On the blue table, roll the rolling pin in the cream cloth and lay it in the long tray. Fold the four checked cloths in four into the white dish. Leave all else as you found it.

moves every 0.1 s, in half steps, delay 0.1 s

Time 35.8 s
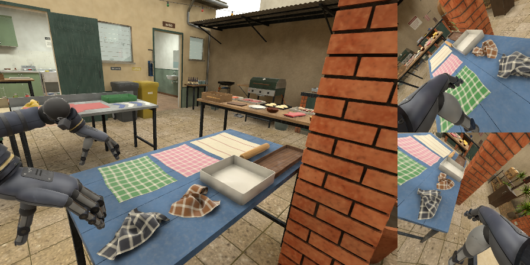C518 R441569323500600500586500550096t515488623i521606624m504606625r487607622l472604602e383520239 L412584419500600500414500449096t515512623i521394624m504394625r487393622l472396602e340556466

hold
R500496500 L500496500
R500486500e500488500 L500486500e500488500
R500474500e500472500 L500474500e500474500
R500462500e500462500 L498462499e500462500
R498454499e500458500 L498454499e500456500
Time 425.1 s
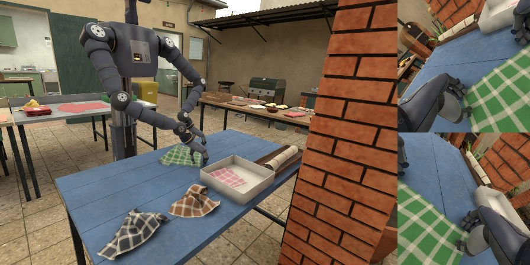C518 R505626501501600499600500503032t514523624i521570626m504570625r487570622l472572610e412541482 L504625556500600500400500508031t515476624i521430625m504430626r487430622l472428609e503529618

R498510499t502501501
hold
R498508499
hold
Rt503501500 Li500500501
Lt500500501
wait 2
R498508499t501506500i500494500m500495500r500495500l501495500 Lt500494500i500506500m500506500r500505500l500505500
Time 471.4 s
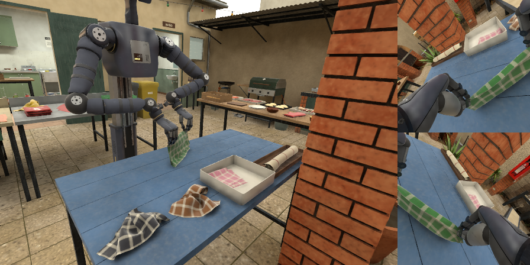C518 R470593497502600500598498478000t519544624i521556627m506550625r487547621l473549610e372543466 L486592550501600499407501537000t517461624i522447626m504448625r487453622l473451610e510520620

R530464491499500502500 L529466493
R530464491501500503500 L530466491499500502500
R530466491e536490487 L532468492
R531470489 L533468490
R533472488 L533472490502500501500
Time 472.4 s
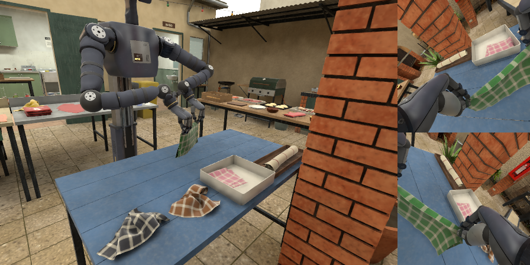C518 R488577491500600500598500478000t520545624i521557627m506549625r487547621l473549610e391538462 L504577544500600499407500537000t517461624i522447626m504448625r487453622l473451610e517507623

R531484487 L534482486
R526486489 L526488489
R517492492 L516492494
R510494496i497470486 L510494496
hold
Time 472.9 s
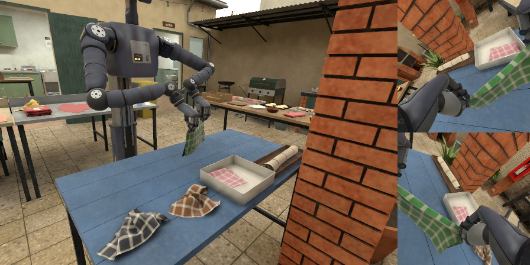C518 R495574488501600500598500478000t521545624i522557627m506549625r487547621l473549610e397537462 L510574541500600499407500537000t517461624i522447626m504448625r487453622l473451610e518504623

hold
hold
hold
hold
R498502499
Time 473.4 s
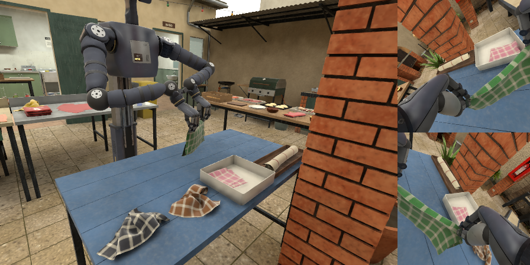C518 R494574488501600500598500478000t521545624i522557627m506548625r487547621l473549610e397537462 L510574541500600499407500537000t517461624i522447626m504448625r487453622l473451610e518504623

hold
hold
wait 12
R505500498 L503500497
R510500496 L509500495
R518500493 L519500491
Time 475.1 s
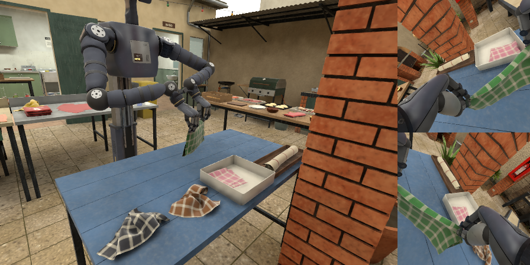C518 R495574488501600500598500478000t521545623i522557628m506548625r487547621l473549610e397536462 L511574541500600499407500537000t517461624i522447626m504448625r487453622l473451610e518504623

R527500488 L527502488
R539502486499500497500 L536504483498500499500
R544504484 L541504480
R544506484499500497500 L543506481499500497500e507492490
R543508486 L542510483499502497500e507492488
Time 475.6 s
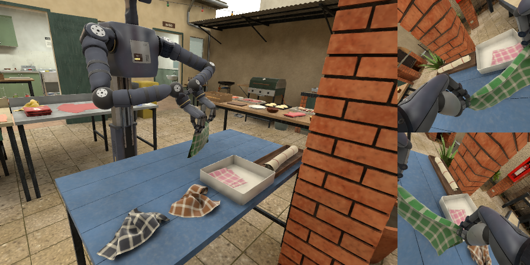C518 R504575484502600500598499478000t521545623i522557628m506548625r487547621l473549610e405534464 L520575536500600499407501537000t517461624i522447626m504448625r487453622l473451610e519503621

R541512485501500498500 L541514485
R542516487 L540518487
R540524489 L540524489
R534532491 L534532491
R515534495 L515534495
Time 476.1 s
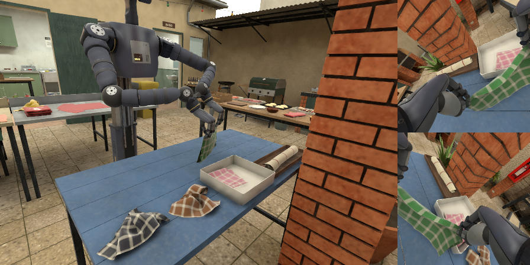C518 R517581480502600500598498478000t521545623i522557628m506548625r487547621l473549610e413533467 L532581532501600498407501538000t517461624i522447626m504448625r487453622l473451610e520504618

R493534501 L493532501
R471532507e473514497 L471530507
R456528512e461516494 L456528512
R453522515499500497500e456518497 L451522514499500497500
R453516513e456518497 L453518515
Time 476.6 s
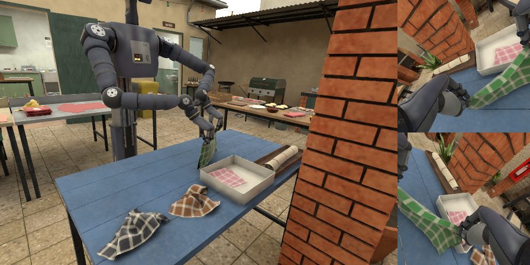C518 R511589482503600500598497478000t521545623i522557628m506548625r487547621l473549610e406537468 L526589534501600498407502538000t517461624i522447626m504448625r487453622l473451610e517509617

R453514513e457516495 L455514514
R455512514501500498500e457514495 L455512514
R453512513e456514497 L453512513499500497500
R451512514e455512498 L453510513
R453510515499500497500e457510499 L451510514
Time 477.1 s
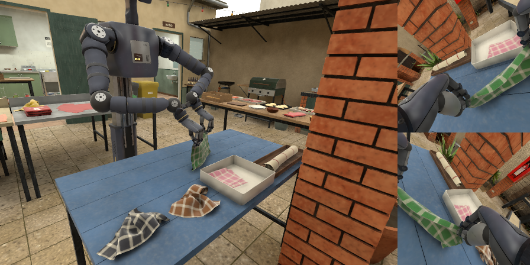C518 R498593486505600500597495478000t521545623i522557628m506548625r487547621l473549610e394541467 L513593538503600497408504538000t517461624i522447626m504448625r487453622l473451610e515514618

R455512514e457510499 L453512515
R455514514e459510500 L455514514501500498500
R455514514501500498500e458508502 L456516512499500497500
R459518511e459506504 L458520513
R460524511498500499500e463506506 L460524513501500498500
